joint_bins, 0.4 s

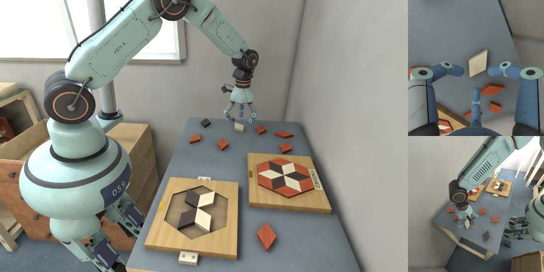R joints -46 41 85 -8 49 14, 378 417 45, -1 -1 -100, 80 60 -1, 48, tips 0 -32 133, 28 16 133, -28 16 133. Torso joints 274. Base. Camera 522 -455 509, -28 80 -53, 95 32 -2

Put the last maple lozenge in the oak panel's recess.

126 131 123 128 131 130 86 128 128 128 128 128 128 128 128 128 128 128 128 128
